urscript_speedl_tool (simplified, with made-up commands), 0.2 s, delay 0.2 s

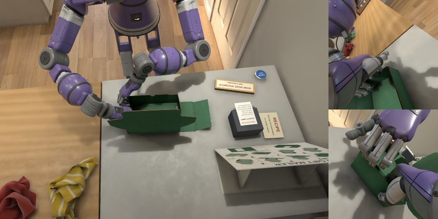R -178 992 439, 6 98 -16, 96 -1 29, 4, tips 16 40 123, 20 60 125, 4 57 125, -13 54 120. L -143 950 535, 24 95 -18, 94 -19 27, 0, tips 64 -96 80, 23 -82 106, 5 -83 111, -13 -79 106. Base. Camera 1030, -1 89 46, 100 1 0

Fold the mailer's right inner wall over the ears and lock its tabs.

right: speedl(in_tool([0.000, -0.002, 0.002, -0.01, 0.00, -0.04]), a=5)
right: rq_move(255)
right: set_thumb([0.000, 0.000, 0.000])
right: set_index([0.000, 0.000, 0.000])
right: set_middle([0.000, 0.000, 0.000])
right: set_ring([0.000, 0.000, 0.000])
left: speedl(in_tool([-0.009, 0.055, -0.150, 0.05, 0.00, 0.03]), a=5)
left: rq_move(255)
left: set_thumb([0.000, 0.000, 0.000])
left: set_index([0.001, 0.014, -0.010])
left: set_middle([0.000, 0.000, 0.000])
left: set_ring([0.000, 0.000, 0.000])
set_base([0.000, 0.000, 0.00])
